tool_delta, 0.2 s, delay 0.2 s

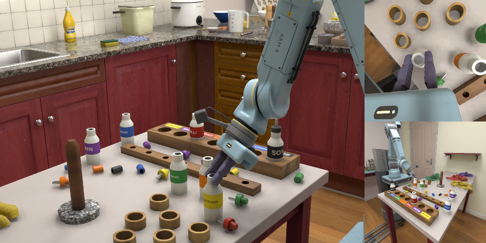R 50 409 901, -61 77 -20, -32 0 95, 22. Camera 506, -1 31 95, 100 3 0

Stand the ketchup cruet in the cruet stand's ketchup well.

R500503470497498505478
